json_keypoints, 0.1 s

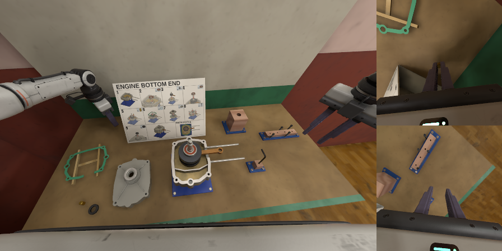R 387 -449 189, -1 0 -100, -84 -54 0, 36. L 588 381 41, 0 0 -100, 71 71 0, 9. Base. Camera 146 -2 550, 63 -1 -77, -2 -100 0
{"right": {"points": [388.2, -449.0, 308.8, 411.0, -433.4, 188.7, 363.7, -464.1, 188.9]}, "left": {"points": [587.7, 380.8, 161.3, 598.3, 391.5, 41.3, 577.5, 370.7, 41.2]}, "base": [0.0, 0.0, 0.000]}

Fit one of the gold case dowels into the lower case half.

{"right": {"points": [388.0, -449.1, 308.8, 410.9, -433.4, 188.7, 363.6, -464.1, 188.9]}, "left": {"points": [587.8, 380.7, 208.3, 595.1, 388.4, 88.3, 580.7, 373.8, 88.3]}}
